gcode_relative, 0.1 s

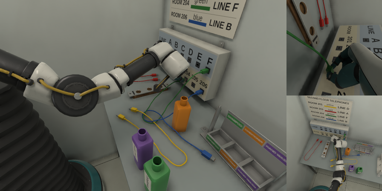R 641 -475 95, 63 -33 -70, 52 85 7, 2, tips 18 35 124, 17 59 125, 6 45 63, -10 43 56, -22 42 51. Base. Camera 54 -666 442, 65 46 -60, 56 -83 -2

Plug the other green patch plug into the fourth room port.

G91 G1 X0.5 Y-0.8 Z0.3 A0.0 B0.0 C0.0 S0.0
M100 (thumb) -0.7 -1.2 0.1
M100 (index) 0.7 -1.3 -0.7
